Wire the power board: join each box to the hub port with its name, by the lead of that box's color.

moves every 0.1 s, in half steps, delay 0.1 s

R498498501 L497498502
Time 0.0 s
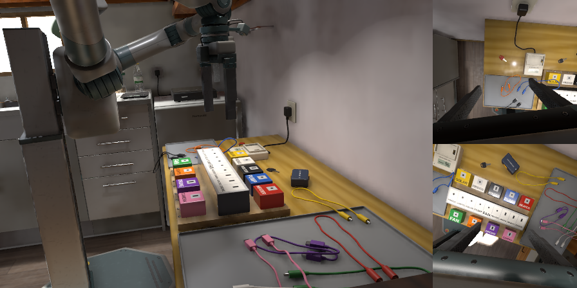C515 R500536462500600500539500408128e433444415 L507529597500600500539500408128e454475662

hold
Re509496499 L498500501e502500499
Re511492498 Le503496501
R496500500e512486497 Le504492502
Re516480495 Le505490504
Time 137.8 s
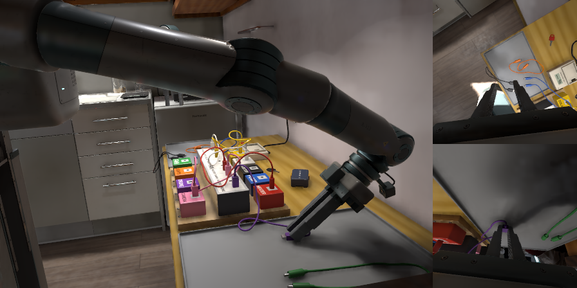C515 R534594410428570498502499400015e511508385 L456547586499600500598501481045e377480617

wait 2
R499470498503498498500e506472487
R499440498510496497500e510444462
R499402498519490493500e510410431
R496380498529486490500e502394410
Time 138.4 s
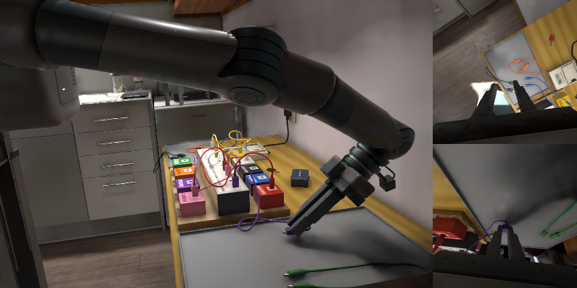C515 R534589410429571499503501400015e511504382 L456547586499600500598501481045e377480617

R490366503538482486500e496392400
R482366513544478483500e484398395
R468382528550474479500e475414396
R452402545554470477500
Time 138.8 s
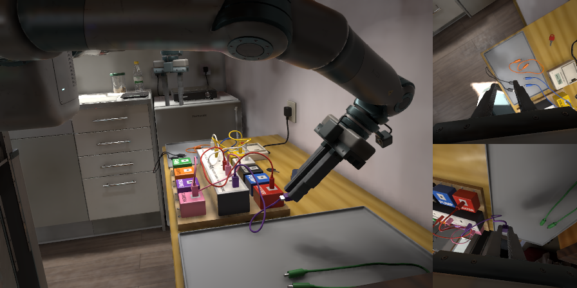C515 R533569411435576506514520403015e511486366 L456547586499600500598501481045e377480617

R436430561555468474500
R425452570556466473500
R419468579555466472500
R417476583554466470500e471498440
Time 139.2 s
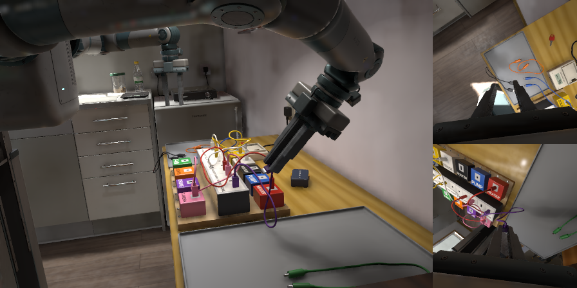C515 R523558420444581518536544417015e506477350 L456547586499600500598501481045e377480617

R413480585552466466500e475504450 Le504498500
R413482585551464465500e479506461
R413482585548464464500 Le504494500
R413484585547464462500e485516472
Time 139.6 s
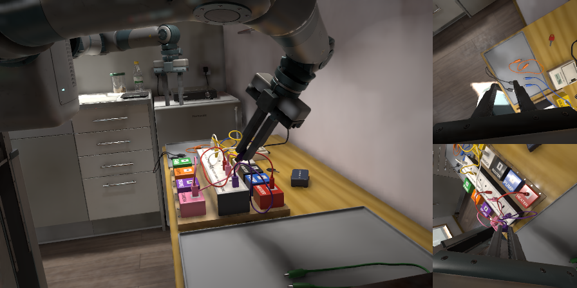C515 R510554434455583532559555441015e501476341 L456547586500600500598500481045e377481617

R414480586546464461500e489518478
R413482585545464459500e494524490
R413482585544464457500e498518497 Le504506500
R415482584543466455500e503512505
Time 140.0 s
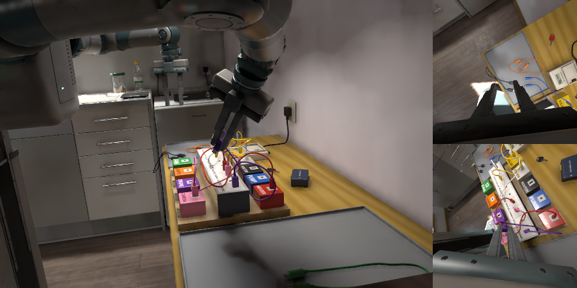C515 R496552448465583544581550469015e499478337 L456547586499600500598501481045e377480617

R417486583542466454500
R421498578540466453500
R430528565537466452500
R445560552534468452500
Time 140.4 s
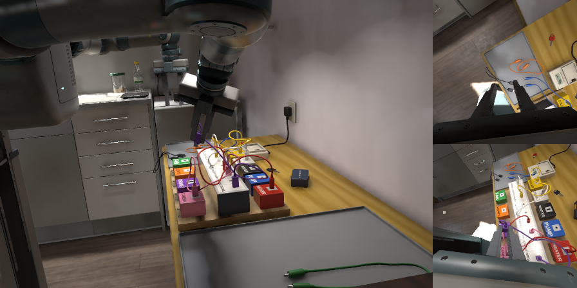C515 R483551461477579557595531495015e500480339 L456547586499600500598501481045e377480617

R464592533532472455500
R480612517527476460500
R491610505519484470500
R496594498512490481500
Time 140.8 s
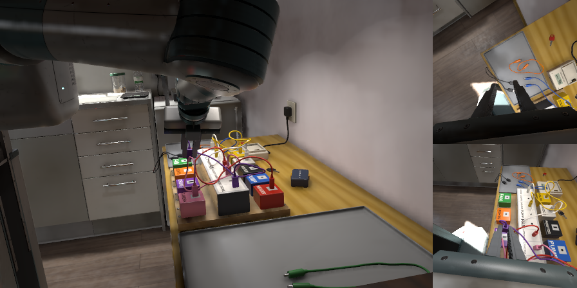C515 R478565467485573567599507514015e500494340 L456547586499600500598501481045e377480617

R498560497506496490500
hold
R499510498
hold
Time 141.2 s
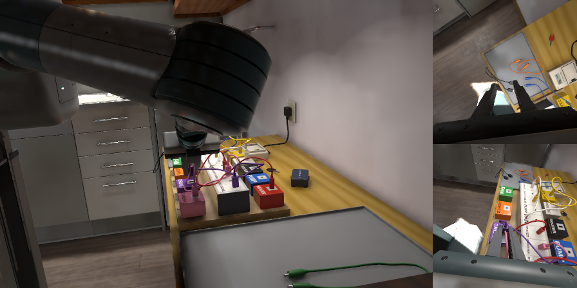C515 R477575467488571569599500517015e497504339 L456547586500600500598500481045e377480617

hold
R499506498
R499512498502500499500
R499518498
R499518498
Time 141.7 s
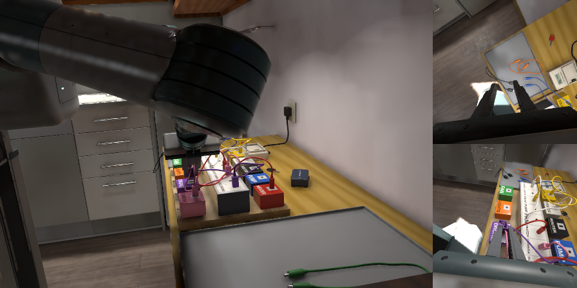C515 R478576467488571569599500517015e497505339 L456547586499600500598501481045e377480617

R499516498
R497516499
hold
hold
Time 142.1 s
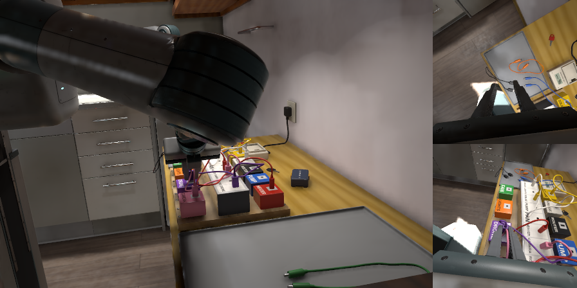C515 R478578467488571570599500517015e496507339 L456547586500600500598500481045e377480617

hold
hold
R499510498
R499512498
R497514499
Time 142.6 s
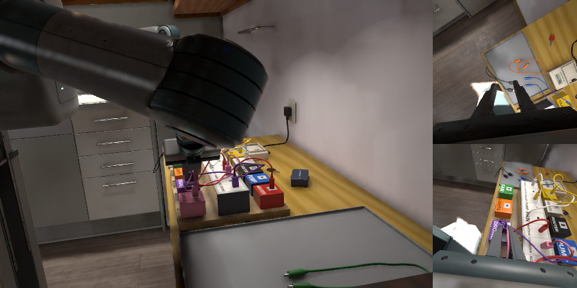C515 R478579467488570570599500517015e496508339 L456547586499600500598501481045e377480617

R497516499
R497518499
R497516499
hold
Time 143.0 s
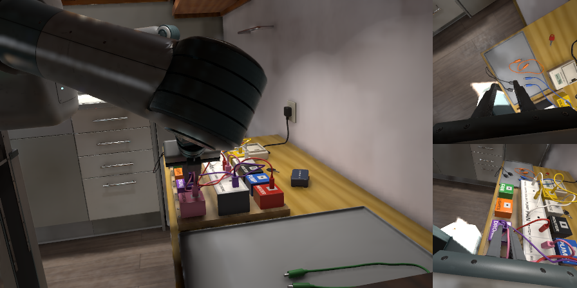C515 R478579467488570570599500517015e496508339 L456547586500600500598500481045e377480617

hold
R497512499
R497506499e509494511
R497502499e510490508
R497498499e509490507
R497496499e506492506
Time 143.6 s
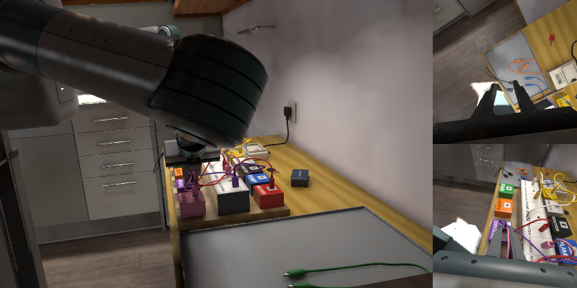C515 R478579467488570570599500517015e497507339 L456547586499600500598501481045e377480617

Re505494504
hold
hold
hold
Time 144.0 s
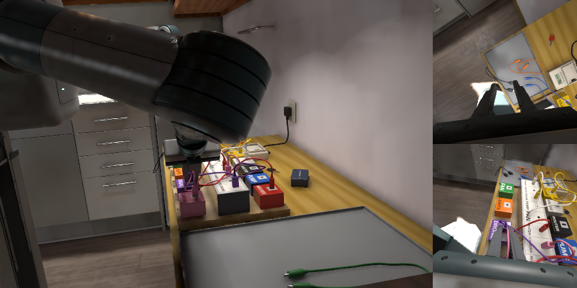C515 R478579467488571569599500517015e497507340 L456547586499600500598501481045e377480617

R499496498501500502513
hold
hold
hold
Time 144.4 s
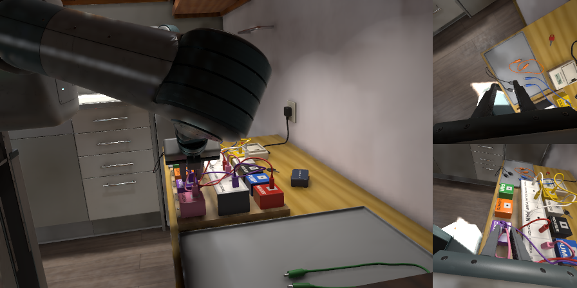C515 R478579467488571569599500517028e497506340 L456547586500600500598500481045e377480617

hold
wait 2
R500478481
R503456463
R507434445
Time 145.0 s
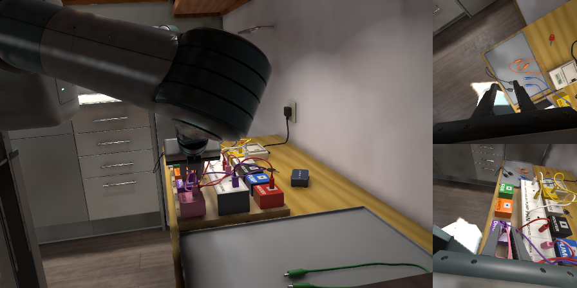C515 R478579466488571569599501517028e497506339 L456547586499600500598501481045e377480617

R509422437
R509410437498500504500
R508400444493504509500
R511396452485510521500
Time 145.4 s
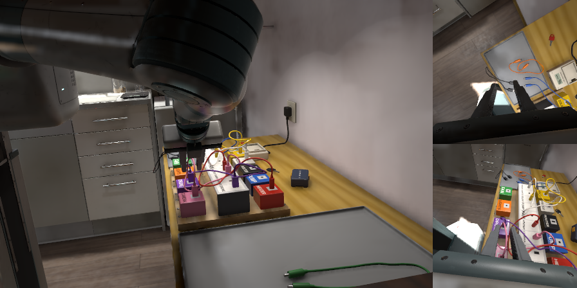C515 R479567457488571569599501516028e494493330 L456547586499600500598501481045e377480617

R515400456476518533500
R529434443467522543500
R543474428463526548500
R553508410460530550500
